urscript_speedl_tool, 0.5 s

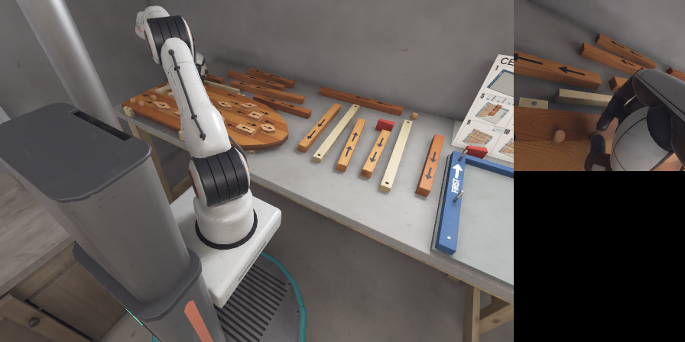R -287 504 1114, 0 100 0, 89 0 45, 0, tips 25 51 155, 26 81 156, 9 63 90, -14 61 81, -31 59 73. Base. Camera 1409, -1 69 73, 100 1 0

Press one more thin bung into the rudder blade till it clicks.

speedl(in_tool([-0.001, -0.003, 0.016, 0.00, 0.00, 0.00]), a=5)
rq_move(254)
set_thumb([0.000, 0.000, 0.000])
set_index([0.000, -0.002, 0.000])
set_middle([0.000, 0.002, 0.000])
set_ring([-0.001, 0.000, -0.003])
set_little([0.000, 0.000, 0.000])
set_base([0.000, 0.000, 0.000])
